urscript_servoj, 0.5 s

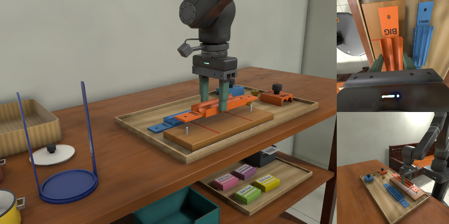R joints -15 42 88 0 50 99, 558 67 82, 0 1 -100, 99 11 0, 54. Torso joints 444. Camera -15 535 322, 81 -47 -33, -52 -86 -4
servoj([-0.2607, 0.7362, 1.5306, 0.0077, 0.8681, 1.7195])
rq_move(131)
set_torso([0.444])

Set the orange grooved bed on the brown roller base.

servoj([-0.2803, 0.7141, 1.5764, -0.0037, 0.8493, 1.7520])
rq_move(154)
